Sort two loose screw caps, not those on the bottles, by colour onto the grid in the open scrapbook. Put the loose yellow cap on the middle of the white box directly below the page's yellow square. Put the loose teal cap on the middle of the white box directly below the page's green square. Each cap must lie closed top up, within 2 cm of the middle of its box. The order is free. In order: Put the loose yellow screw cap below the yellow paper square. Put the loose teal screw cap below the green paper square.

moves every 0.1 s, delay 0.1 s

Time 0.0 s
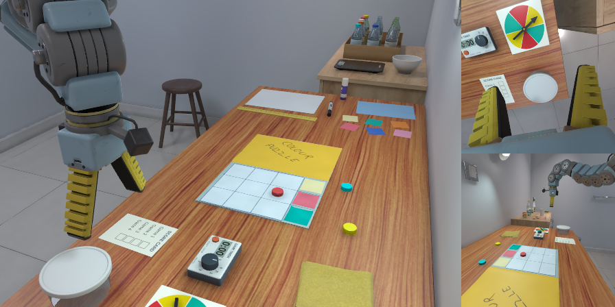C527 R457581363500600500462500407092e425525409

hold
R507501504
R517503510
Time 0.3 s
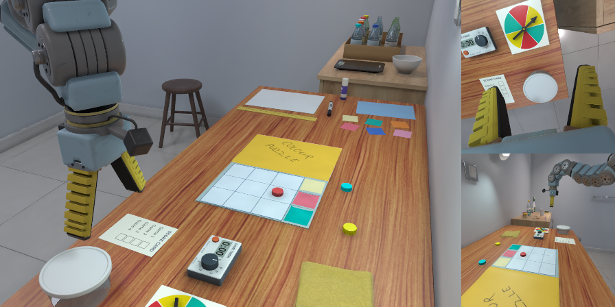C527 R459582364500600500462500407092e425525409

R529505516500500499500
R538506521499500498500
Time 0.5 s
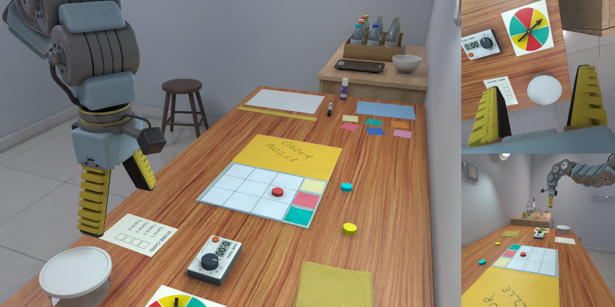C527 R464583367501600500462500407092e428526411

R542507524498500496500e512513507
R543508526498500495493e513515507
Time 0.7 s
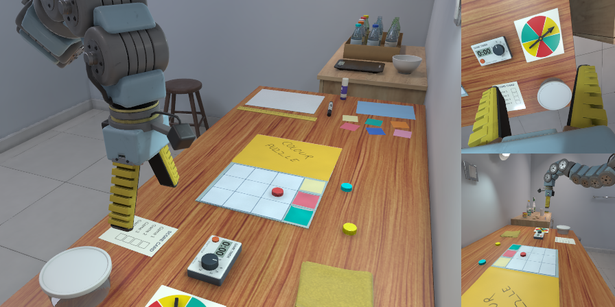C527 R473584372503600498462499407092e431528412

R544508525498500494500
R545508525498500493488
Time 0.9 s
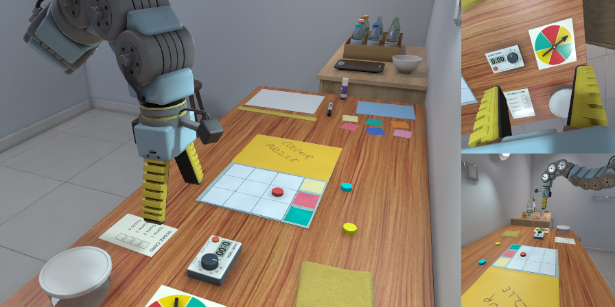C527 R483586378507600496462499407085e435531415

R545508525498500493500
R546507524497500493490
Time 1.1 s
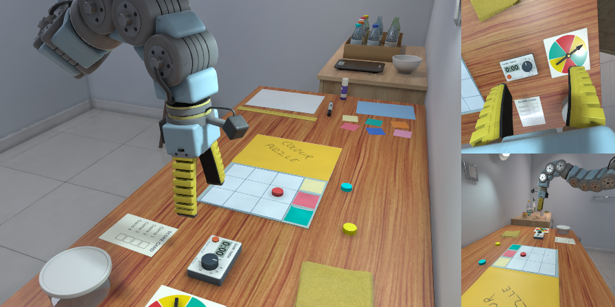C527 R493588384511599495462500407077e439534417

R545508524497500492500
R544509525497500492491
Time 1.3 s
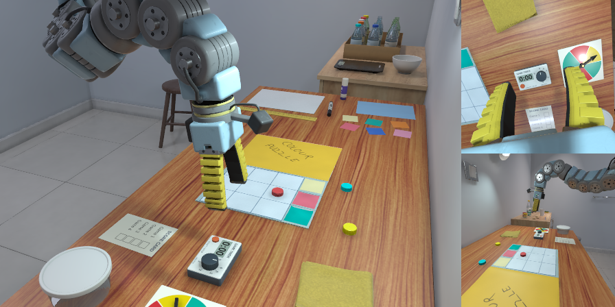C527 R503589389517598493462500407068e443537421

R543509524497500492500
R544510524498500493491
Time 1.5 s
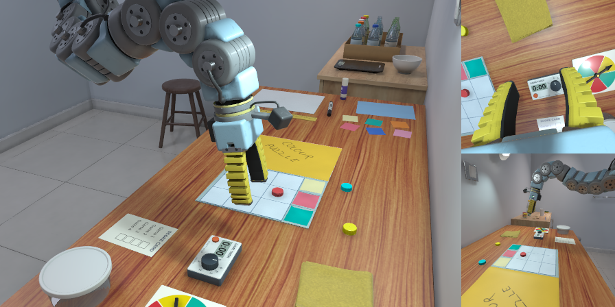C527 R515592396523597490462500407058e448540425

R543511524497500493500
R544510524497500493493
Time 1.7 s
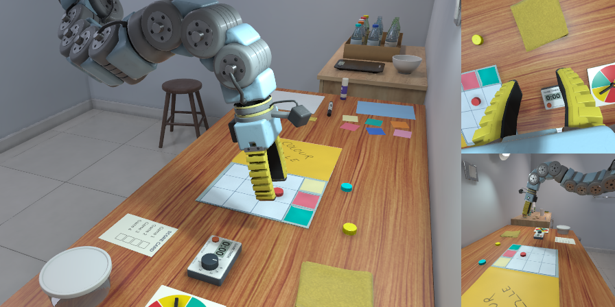C527 R523593400527596489462500407053e454542429

R543512525497500494500
R544511524497500494500
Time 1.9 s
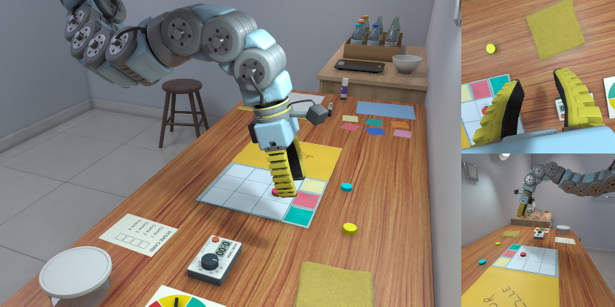C527 R532596405531594487462500407047e460545434

R544511525498500494500
R543512524498500495500
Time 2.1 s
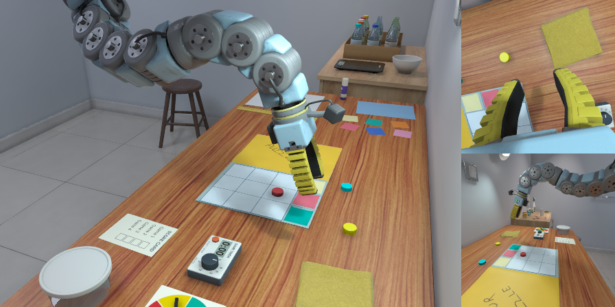C527 R542598411535593487462501407047e466546439

R543512523
R543512524499500498497
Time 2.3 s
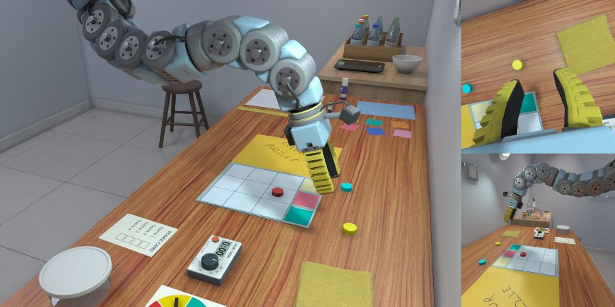C527 R551601416536592486462501407047e475547446

R537510520499500499500
R527510516e529491524
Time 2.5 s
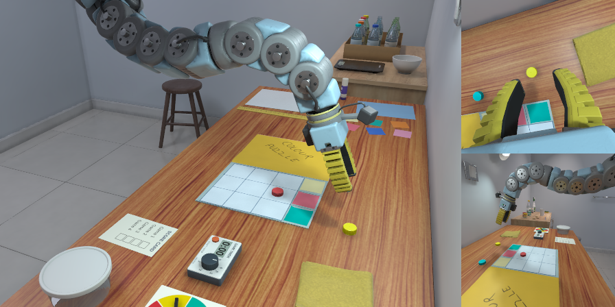C527 R560604421537592486463501407045e483546452

R517505510
hold
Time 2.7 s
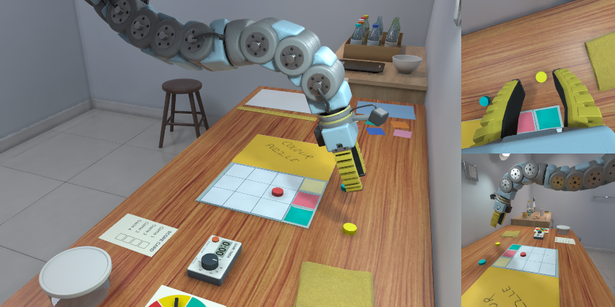C527 R564605424537592486463501407045e487544456

R499501498
hold
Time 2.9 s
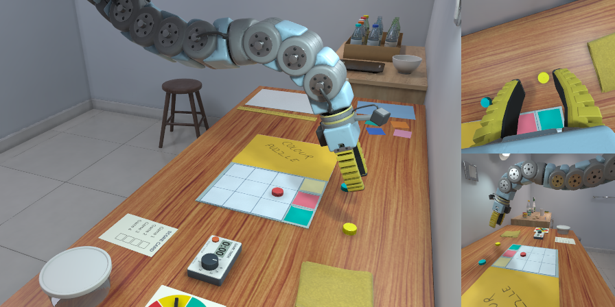C527 R564605424537592485462500407045e487544456

hold
R500500500
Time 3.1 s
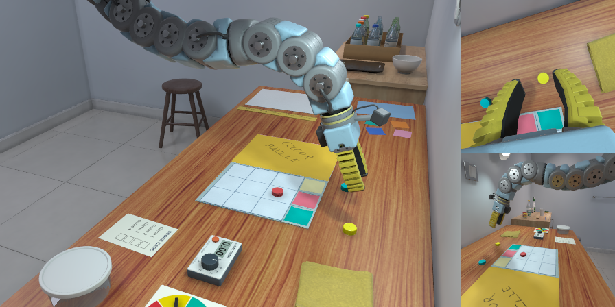C527 R564605424537592485462500407045e487544456

R500501500
R500505500e500505500
R500513500e500513501
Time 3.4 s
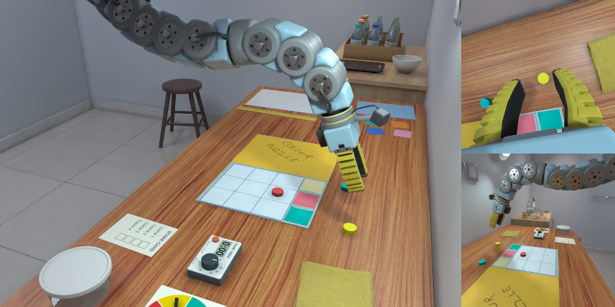C527 R564606424537592485462500407045e487545456

R500520500e500521500
R500525500e500524500
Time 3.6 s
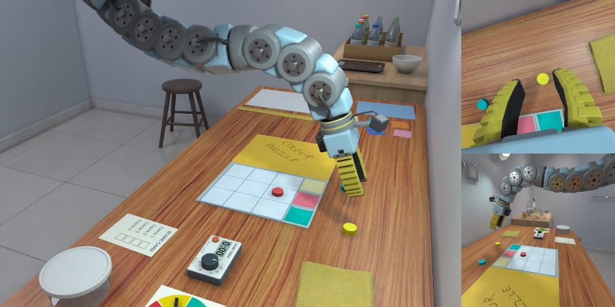C527 R564612424537592485462500407045e488549456

R500527499e501524501
R500525501e500523501
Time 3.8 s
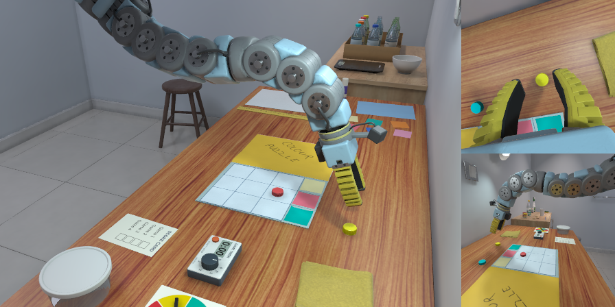C527 R564617423537592485462500407045e488554456

R500522501e500522501
R500518500e500521500
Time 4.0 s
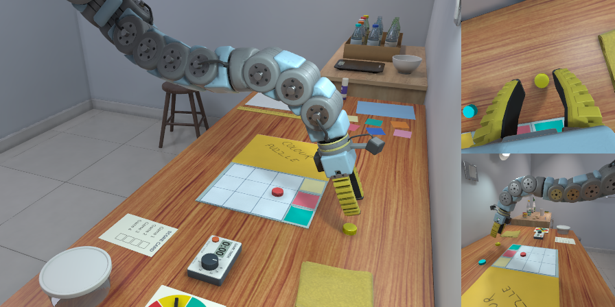C527 R564622424537592485462500407045e488559456

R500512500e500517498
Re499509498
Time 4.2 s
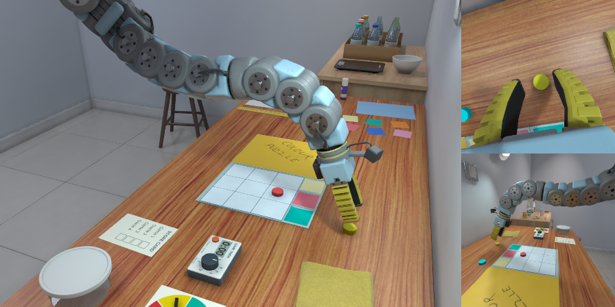C527 R564625424537592485463500407045e487563456

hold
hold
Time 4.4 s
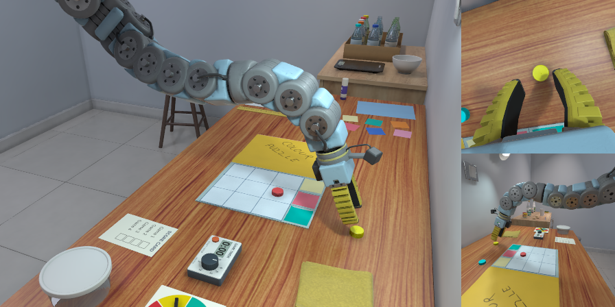C527 R564625424537592485463500407045e487564456

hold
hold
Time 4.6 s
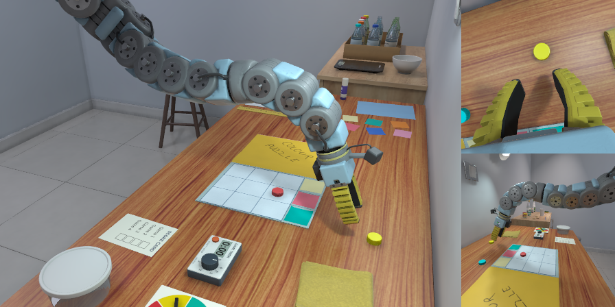C527 R564625424537592485462500407045e487564456

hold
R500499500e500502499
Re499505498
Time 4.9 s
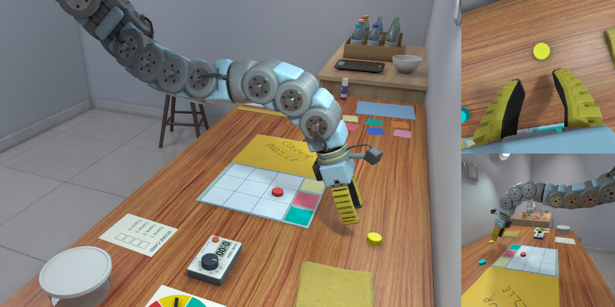C527 R564625424537592485462500407045e487564455

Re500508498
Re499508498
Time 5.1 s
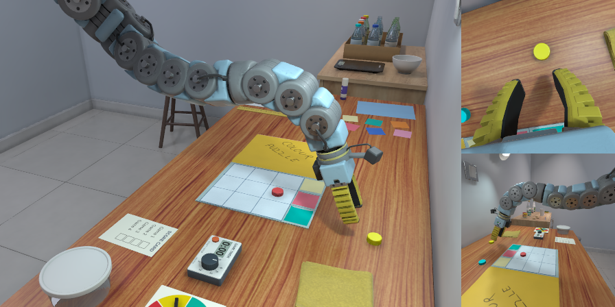C527 R564625424537592485462500407045e487566455

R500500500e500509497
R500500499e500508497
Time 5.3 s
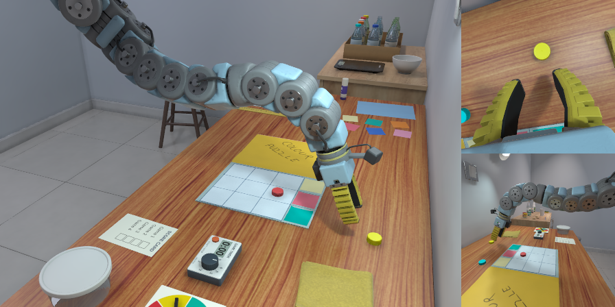C527 R564625424537592485462500407045e487568454

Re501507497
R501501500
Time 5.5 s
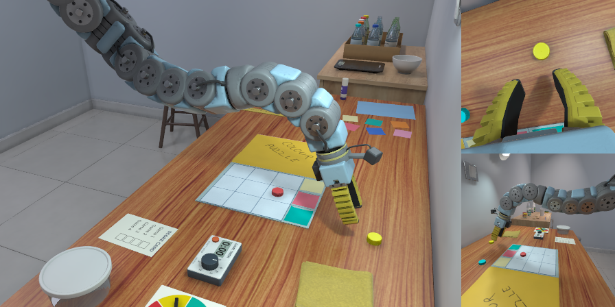C527 R564625424537592485463500407045e487570454

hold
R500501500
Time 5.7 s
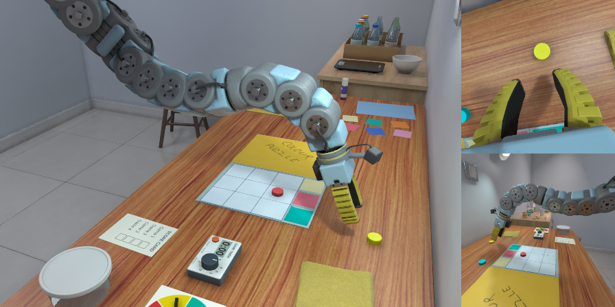C527 R564625424537592485463500407045e487570454

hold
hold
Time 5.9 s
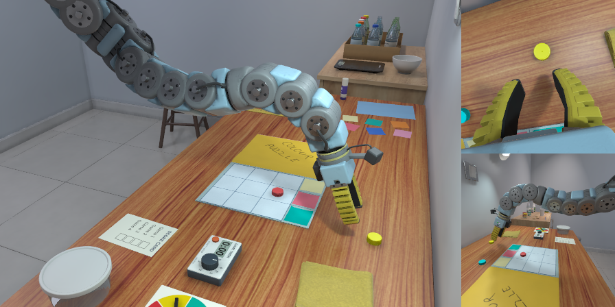C527 R564625424537592485462500407045e487570454

R510501492499500498500
R520504484498500496500
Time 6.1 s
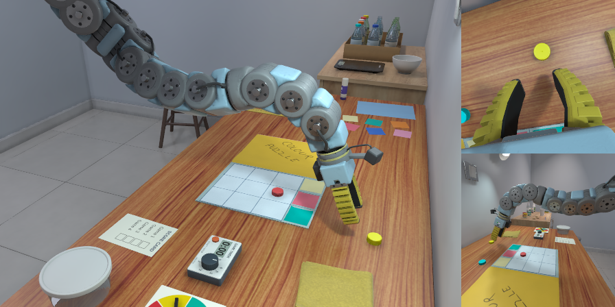C527 R566626422538591485462500407045e488569454

R526510481498500495500e521495501
R523519482498500496500e521498498
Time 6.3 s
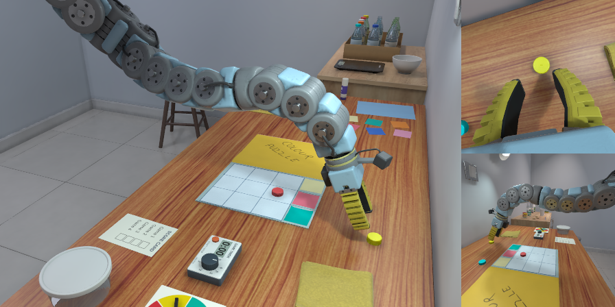C527 R572628418541590484462500407045e494567454

R514518489498500497500
R505513497
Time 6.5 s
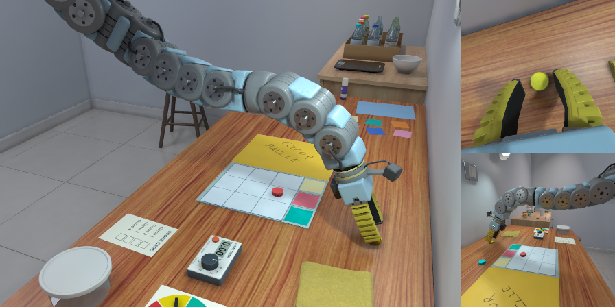C527 R575632415543589483463500407045e498566454

R499510501
R499507500
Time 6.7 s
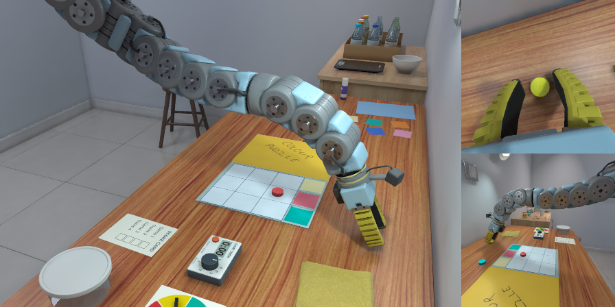C527 R575634415543588482462500407045e498567454

R501503500
hold
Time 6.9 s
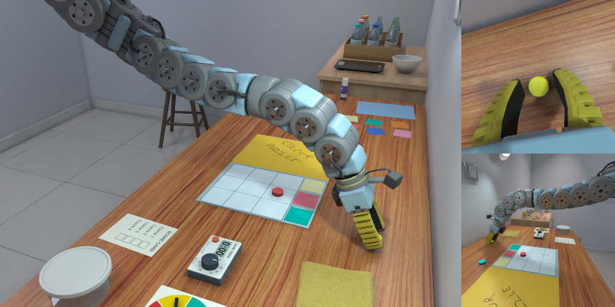C527 R576635415543588482462500407045e498567454

R499501500500500500476
hold
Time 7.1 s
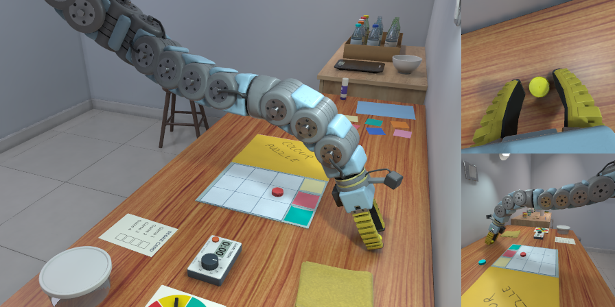C527 R575635415543588482462500407037e498567454

hold
hold
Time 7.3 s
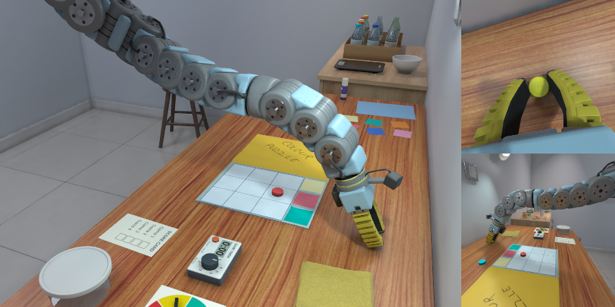C527 R575635415543588482462500407027e498567454

R500500501
R500492501
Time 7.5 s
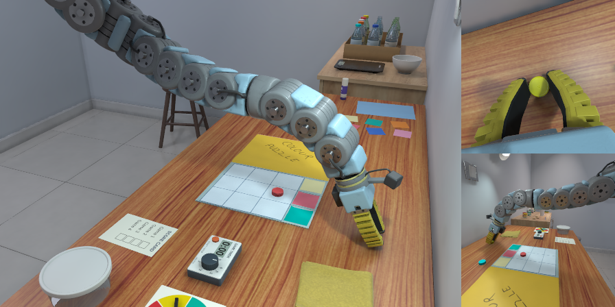C527 R575634415543588482462500407027e498567454

R500485500500500500494
R500489500
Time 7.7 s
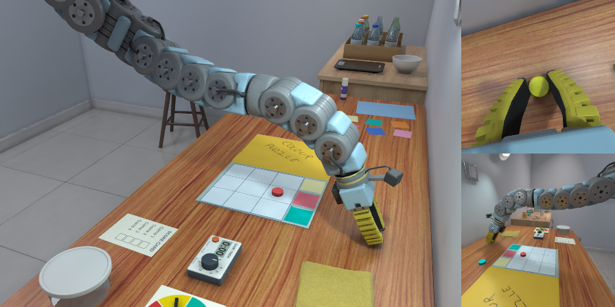C527 R575631415543588482462500407027e497567454

R501495500
hold
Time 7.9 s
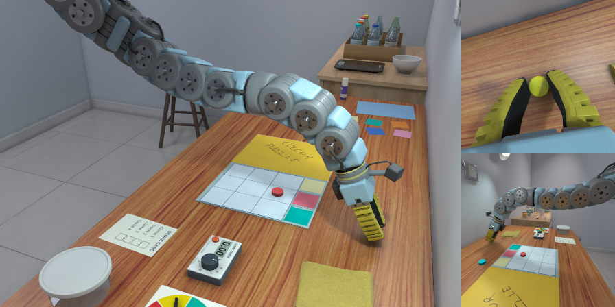C527 R575630415543588482463500407027e497567454

hold
hold
hold
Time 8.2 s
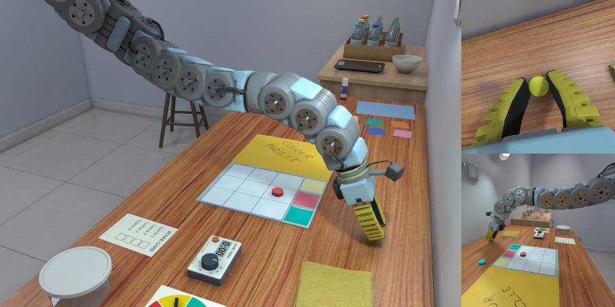C527 R575630415543588482462500407027e497567454

R495500509
R488500520
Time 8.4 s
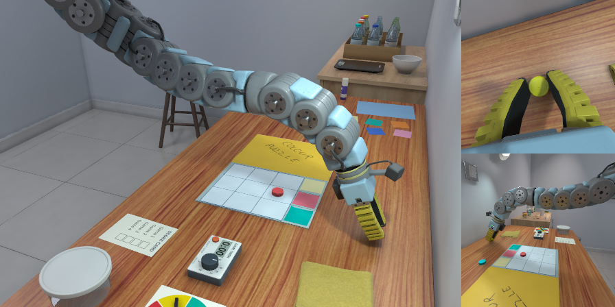C527 R575630417544588482462500407027e495568454

R481503531e473521510
R479502535e469518509
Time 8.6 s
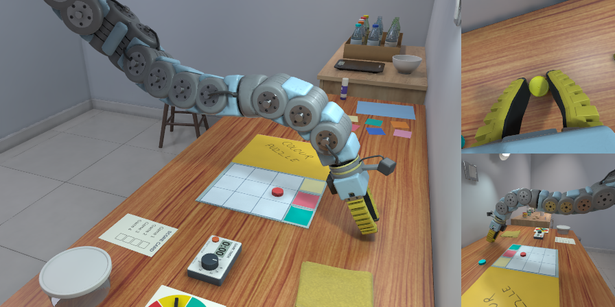C527 R571630423544588482462500407027e489573457

R478501538
R476501540
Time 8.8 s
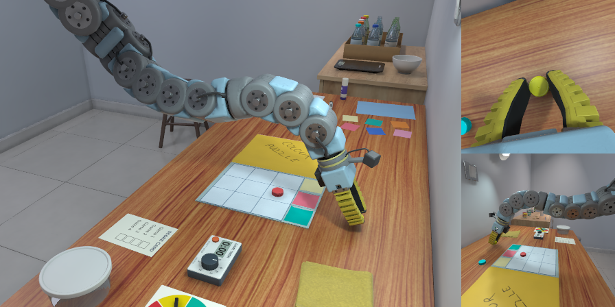C527 R566630431544588481462499407027e482577458

R475502542e470512503
R474502543e473509503
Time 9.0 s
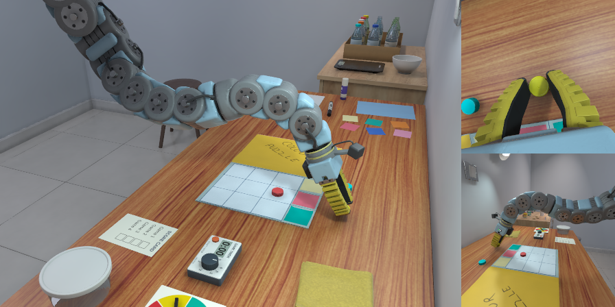C527 R559630443544588482462499407027e476580459

R474502543
R473501544
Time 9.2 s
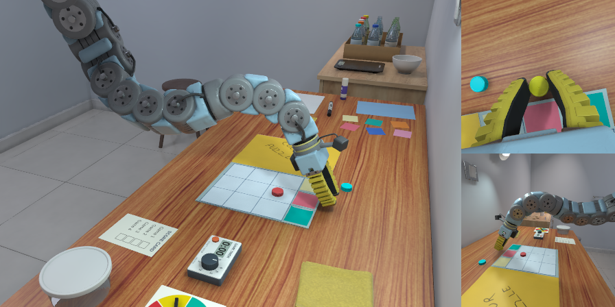C527 R555630450544588481462499407027e470583460

R474500543
R473502542
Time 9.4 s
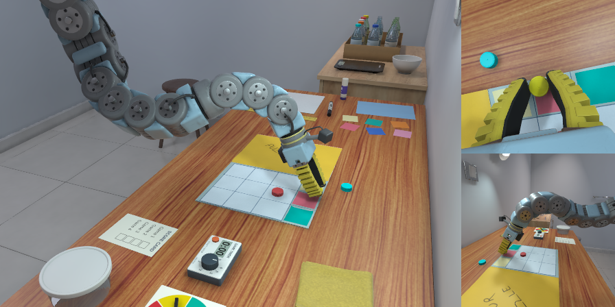C527 R549630459544588482462499407027e465585462

R473503539
R474504535
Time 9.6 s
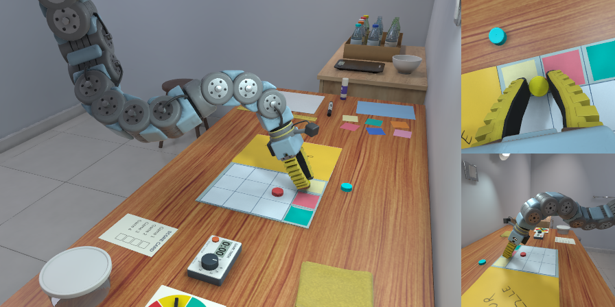C527 R541631470544588482463500407027e461588466

R481506525
R491508513
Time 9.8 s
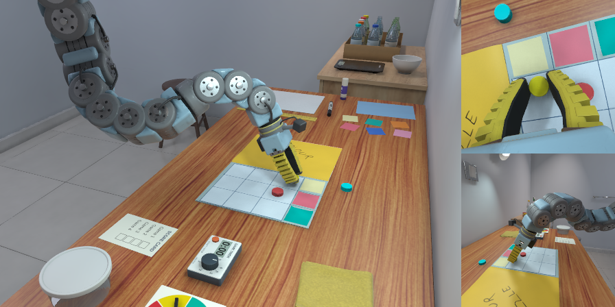C527 R538632474544588482462500407027e458590468

R497507505
R499505501500500500521
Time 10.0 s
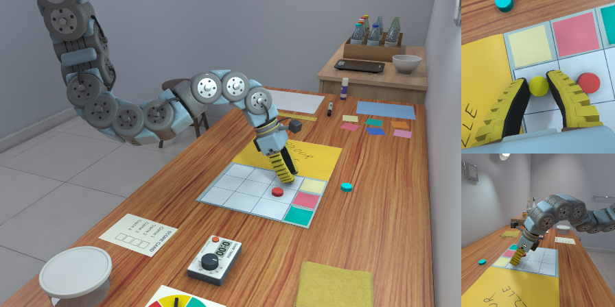C527 R537634475543588482462500407027e457591469

hold
hold
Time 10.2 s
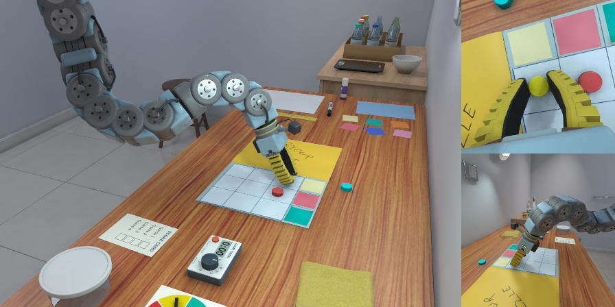C527 R537634475544588482462500407045e457591469

hold
hold
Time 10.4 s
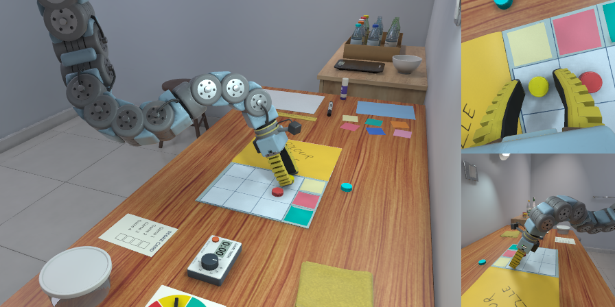C527 R537634475544588482462500407045e457591469

hold
R501489500
R506479499
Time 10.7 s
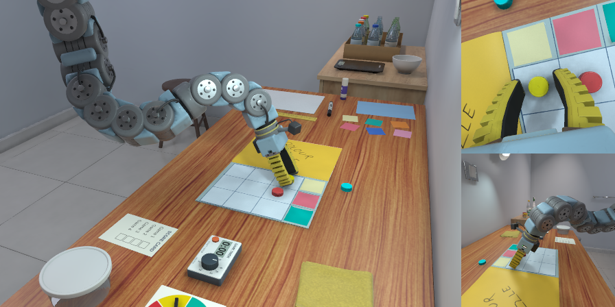C527 R537632475544588482462500407045e457590469

R521479495501500502500
R536485491501500504500
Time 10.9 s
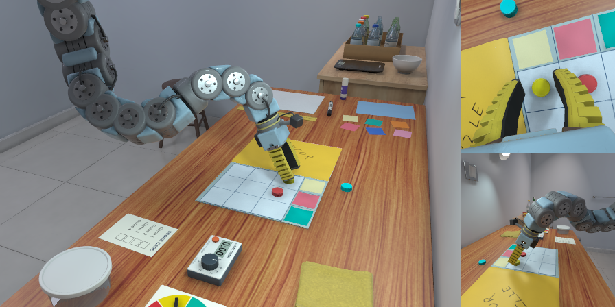C527 R541628474542589483462500407045e462587469

R545490490502500505500
R544497490502501505500
